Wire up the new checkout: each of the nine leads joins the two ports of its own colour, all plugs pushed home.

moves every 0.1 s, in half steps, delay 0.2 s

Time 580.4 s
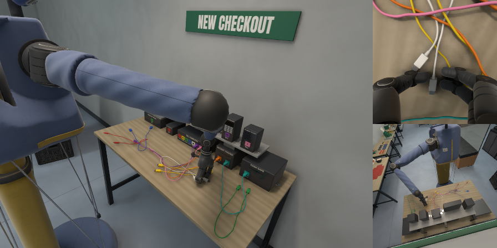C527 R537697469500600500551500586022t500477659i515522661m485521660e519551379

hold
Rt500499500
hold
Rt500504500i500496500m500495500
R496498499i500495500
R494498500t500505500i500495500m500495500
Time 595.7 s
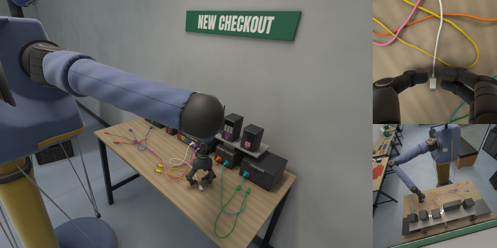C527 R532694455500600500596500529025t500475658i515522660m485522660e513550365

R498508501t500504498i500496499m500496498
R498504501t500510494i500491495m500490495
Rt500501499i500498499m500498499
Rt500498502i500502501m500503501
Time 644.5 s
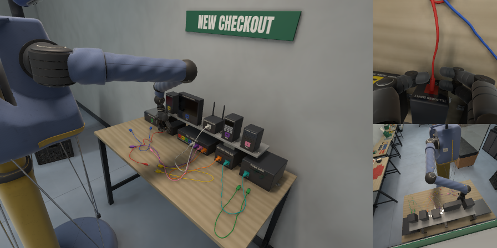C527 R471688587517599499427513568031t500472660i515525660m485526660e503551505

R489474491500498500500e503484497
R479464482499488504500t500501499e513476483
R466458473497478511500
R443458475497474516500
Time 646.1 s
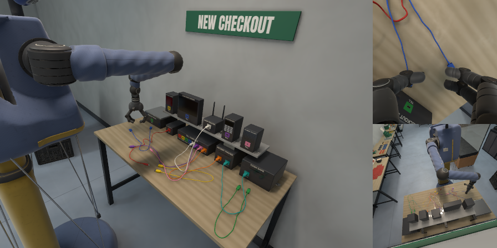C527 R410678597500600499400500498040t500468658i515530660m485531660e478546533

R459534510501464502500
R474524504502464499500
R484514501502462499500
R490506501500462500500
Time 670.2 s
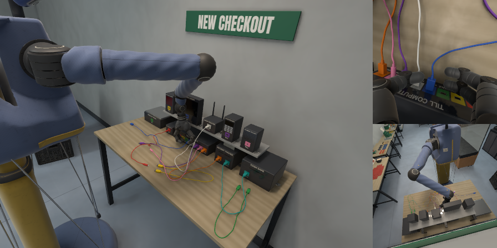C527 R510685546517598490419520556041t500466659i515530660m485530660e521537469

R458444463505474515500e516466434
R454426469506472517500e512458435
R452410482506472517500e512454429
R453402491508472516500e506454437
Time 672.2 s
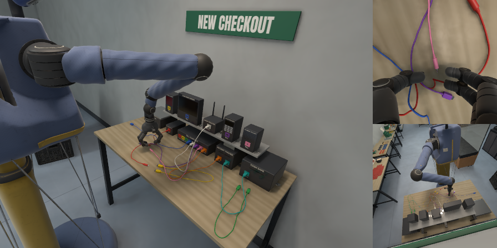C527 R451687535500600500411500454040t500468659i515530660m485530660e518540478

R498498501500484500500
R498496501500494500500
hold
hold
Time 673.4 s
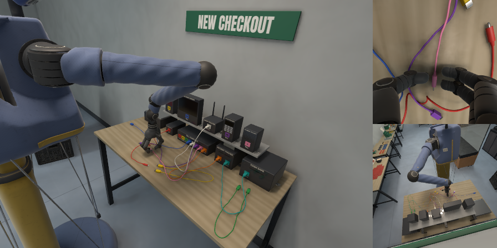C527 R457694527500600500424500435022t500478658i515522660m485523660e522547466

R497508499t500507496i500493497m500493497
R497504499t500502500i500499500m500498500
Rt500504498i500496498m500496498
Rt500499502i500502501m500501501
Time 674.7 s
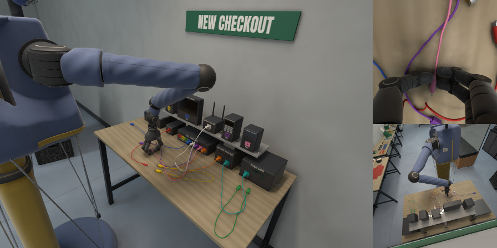C527 R457697526500600500424500435003t500486659i515512660m485512660e522549466

Ri500495500
Ri500495500
Ri500495500
Ri500498500
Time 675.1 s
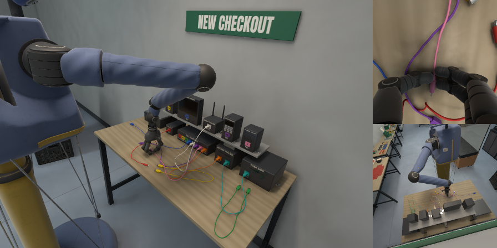C527 R457697526500600500424500435003t500485658i515507660m485513660e522549466

Rt500503499i500500499m500498499
Rt500505498i500499498m500497499
Rt500506497i500497498m500496498
hold
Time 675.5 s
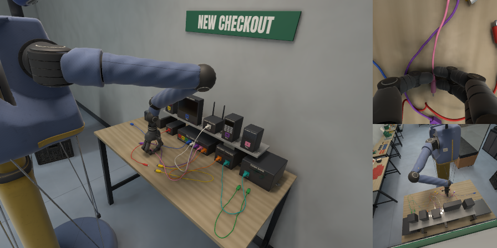C527 R457697526500600500424500435001t500486658i515506659m485513659e522549466

R498494501t500504498m500496499
R498486501
R496480499
R496476499
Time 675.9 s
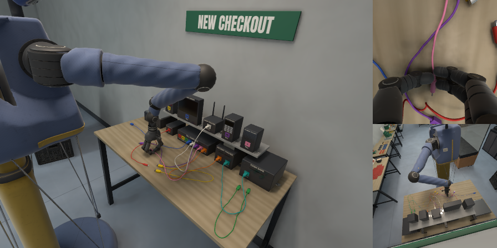C527 R457696527500600500424500435000t500487658i515506659m485512660e522549466

R498472501
R498474501
R496484499
hold
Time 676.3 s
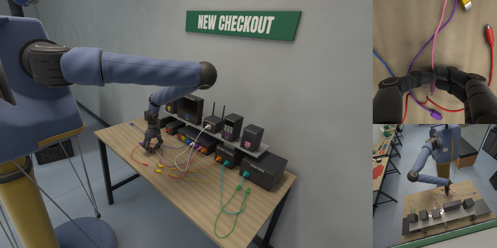C527 R457691526500600500424500435000t500487658i515506659m485512660e522546464

R498496501
hold
R499494498
R499476492500508500500e504484486
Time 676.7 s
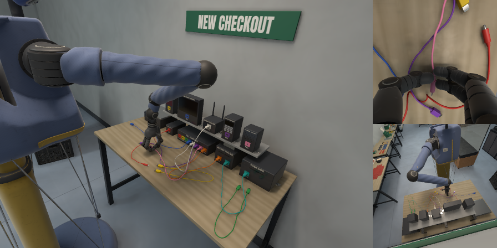C527 R457691526500600500424500435000t500487658i515506659m485512660e522545464

R501454485500516500500e511468471
R505432477500520500500e511458458
R508416472500520500500e512450447
R511404465500520500500e511440437
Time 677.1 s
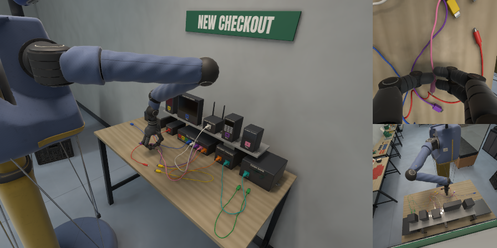C527 R458682523500600500418500443000t500487658i515506659m485512660e524539459

R514396460500520500500e509432427
R520396451498518501500
R530400444498520501500
R539412434498520501500
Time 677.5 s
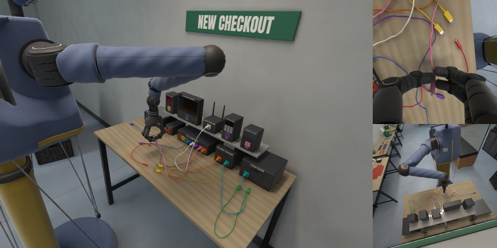C527 R462660515500600501411500455000t500487658i515506659m485512660e526525444

R547422427498520501500e495460371
R552430423498520501500e487468367
R556434422497520499500e485482355
R557436420497520499500e477494356
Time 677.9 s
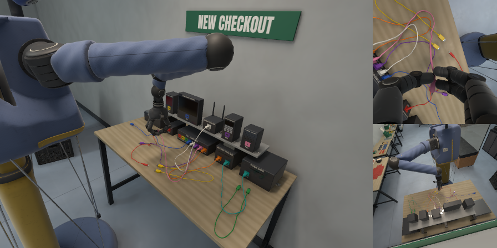C527 R472643500500600501405500470000t500487658i515506659m485512660e525516416

R559438419497520499500e471500356
R562440420498520501500e464512360
R564444422498520501500e459518370
R574454425497520499500
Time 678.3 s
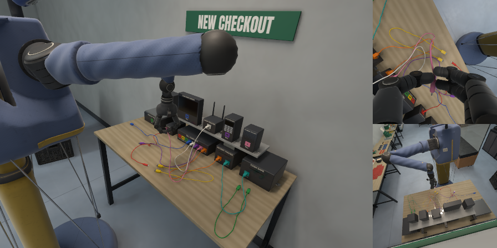C527 R486630483500600501401500484000t500487658i515506659m485512660e519515385

R582466430497520499500
R586478442497518499500e466530425
R582490449496516499500e473510446
R586496454497518499500e475502458
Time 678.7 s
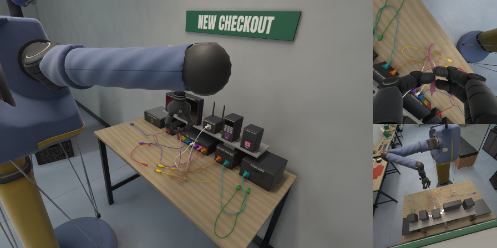C527 R503623468499600501400499499000t500487658i515506659m485512660e511522362

R596500453497520499500e477506457
R602502451499520498500e480510465
R606506452499520496500e485510475
R609512461499520496500e495506491
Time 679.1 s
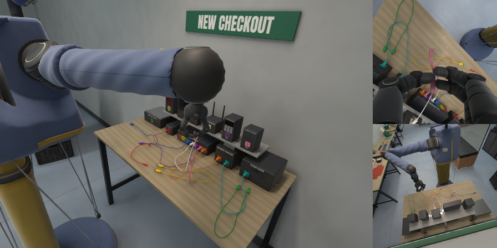C527 R524623459498600501401498512000t500487658i515506659m485512660e507523354

R609518474497520499500e508498512
R608530494497520499500e520484535
R604540514499520496500e528468558
R599548530499520496500
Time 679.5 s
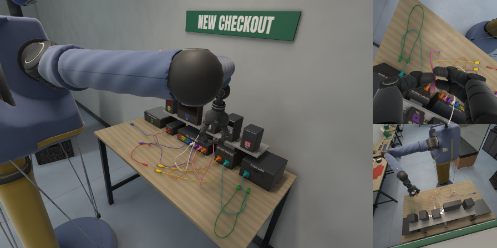C527 R548628453498600500404498527000t500487658i515506659m485512660e508521356

R594550540501520496500
R586552543501520496500
R577546542501520496500
R566536541501520496500
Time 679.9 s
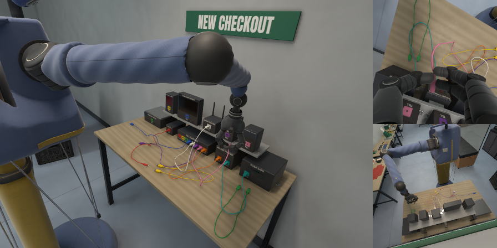C527 R568640461498600500409499541000t500487658i515506659m485512660e516515374

R553524539501520497500e525522561
R536514532500520494500e519538538
R522508522498520488500e513542519
R511502515496520482500e507532508
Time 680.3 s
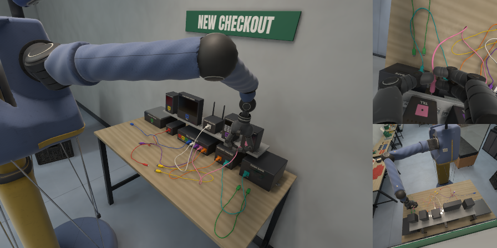C527 R580646469500600499416500555000t500487658i515506659m485512660e521519387

R504498511494520481500e506522511
R502494512496514487500
R504496511498506494500
R505498509
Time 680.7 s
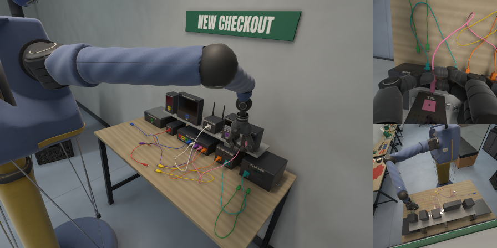C527 R583647472511599495425511565000t500487658i515506659m485512660e522523389

hold
hold
hold
hold
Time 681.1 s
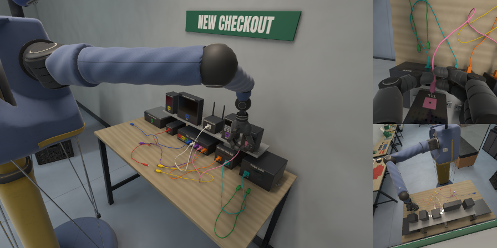C527 R584647473511599495426512566000t500487658i515506659m485512660e522523390

hold
R504490507499500498500
R513486513
R513490515
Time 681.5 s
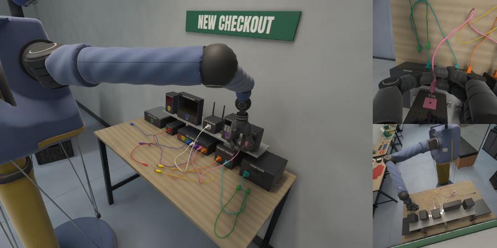C527 R584646474512599495426512566000t500487658i515506659m485512660e522522390

R508498512
R505504509
R504504505
R501500504
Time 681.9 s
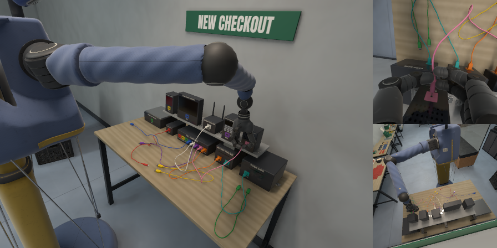C527 R587646476512599495426512566000t500487658i515506659m485512660e523522394

R499496503
hold
R498496501
R498496501
hold
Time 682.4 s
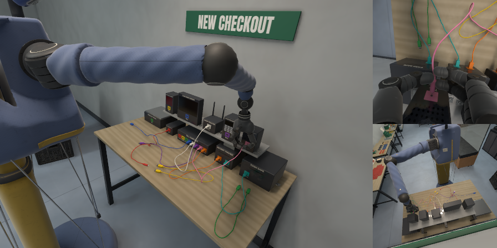C527 R588647477512599495426512566000t500487658i515506659m485512660e523522395

hold
R499494504t500507497i500494497m500494497
R504492507t500511494i500491495m500491495
R505492509
R506492511t500508495i500493496m500492496
R508492512t500506497i500495497m500493497
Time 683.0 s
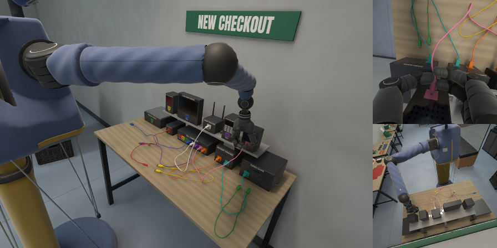C527 R589646478512599495426512566000t500488657i515505659m485512660e524522397

R508494512t500504498i500497498m500495498
R511492515t500501500i500498500m500497499
R511490515
R510490516
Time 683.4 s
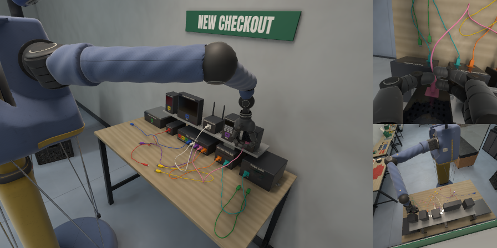C527 R590646479512599494426512566000t500488658i515505659m485512660e524522399

hold
Rt500503498i500497498
hold
hold
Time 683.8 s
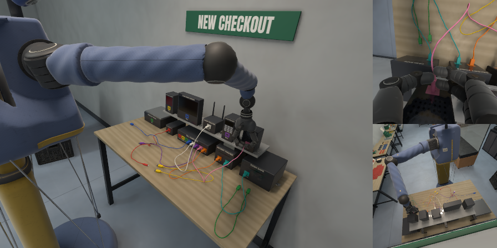C527 R591646479512599494426513566000t500488658i515505661m485512660e524522400

R503490509t500501499i500500499m500498499
R501490508t500492502i500510500m500506500
R497490505t500484502i500521500m500515500
R495490504t500481501i500521500m500518500
R494492500t500485500i500517500
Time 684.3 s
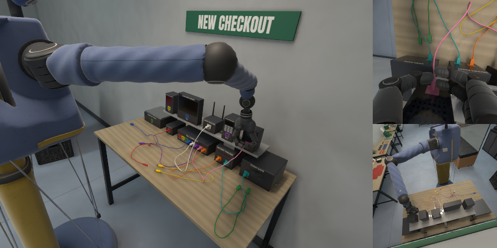C527 R591646480512599495426512566011t500482659i515514660m485517660e524522399

R491488497t500493499
R489478493t500498499
R485472488500498500500e497490492
R473476477500488506500
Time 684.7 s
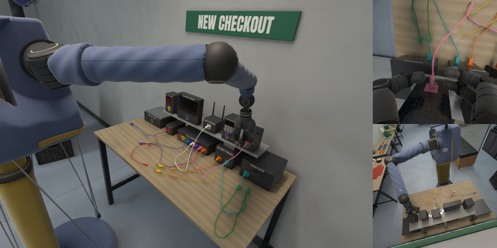C527 R590644480512599495426513566040t500468659i515530660m485530660e524522398

R458478468503478514500
R444472470506474517500
R430464487506472517500
R414470520503470509500
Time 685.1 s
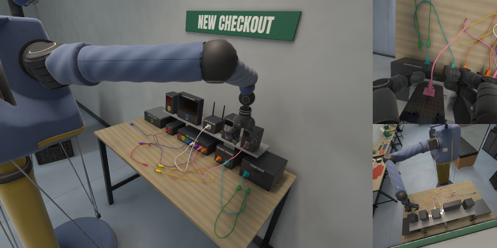C527 R582639474505600498417505555040t500468659i515530660m485531660e521520388

R399482546499466504500e500488506
R393492559499466503500e504488518
R394496561499468503500e506490523
R394500556501468502500e506494525
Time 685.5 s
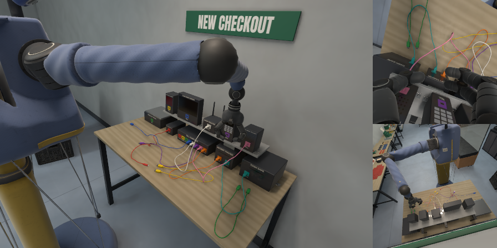C527 R562635481501600499406501534040t500468659i515530660m485531660e520518386

R394498556501466502500
R392500555501466502500
R391504558501466502500e510494543
R393510557499466503500e512494555
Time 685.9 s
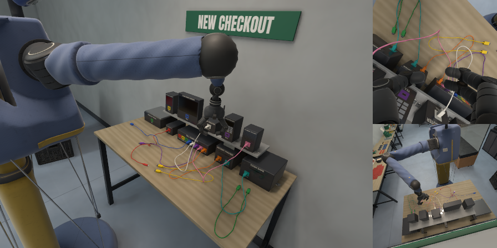C527 R540635493501600500400501509040t500468659i515530660m485531660e522516392

R393514557499466503500e512494561
R394520556501468502500e511498559
R396524556501468502500e511502566
R398530553501466502500e510506575
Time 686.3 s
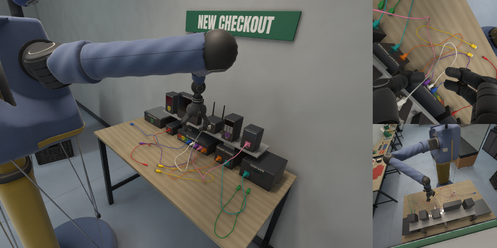C527 R517639505501600499401501484040t500468659i515530660m485531660e524514406

R399530553501466502500e509508577
R400530555503468501500e505510585
R398530555503468501500
R396532554501468502500
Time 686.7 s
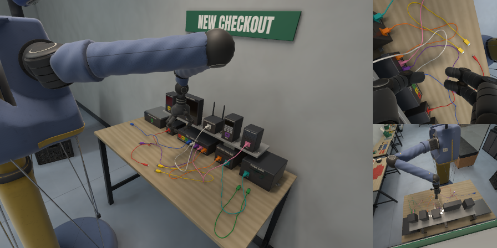C527 R495646516501600499408500460040t500468659i515530660m485531660e526514425

R399532553500468500500e496516602
R399532553500466500500e491518606
R398530553501466502500e486522604
R398532553501468502500e484526602
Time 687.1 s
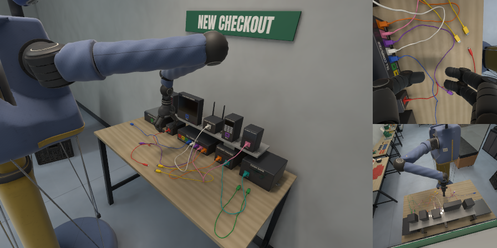C527 R474653528501600499421500439040t500468659i515530660m485531660e524517449

R401532552503468501500e477526602
R401538552503468501500e472530604
R403546549500468500500
R410558545500466500500
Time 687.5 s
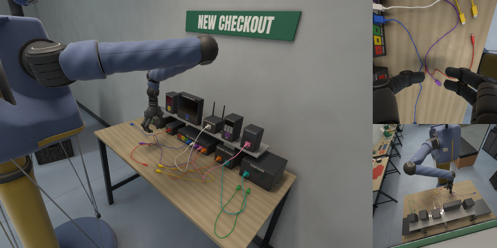C527 R452661539500600499438500421040t500468659i515530660m485531660e518522474

R422568539501466502500
R438576529501466502500e470560567
R454572520502468499500e473554553
R466558513502468499500e480544536
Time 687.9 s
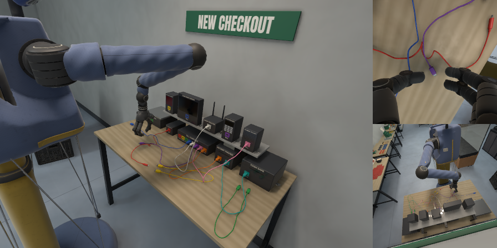C527 R435676548500600498461499408040t500468659i515530660m485531660e509534495

R473546509503468501500
R481532506501468502500
R489516504500468500500
R494508502502466499500
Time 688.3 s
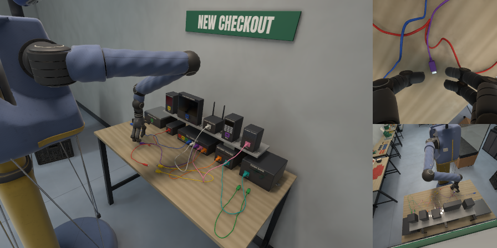C527 R430687550500600499484499401040t500468659i515530660m485531660e505541502

R496502501502468499500
R498498501500482500500
hold
hold
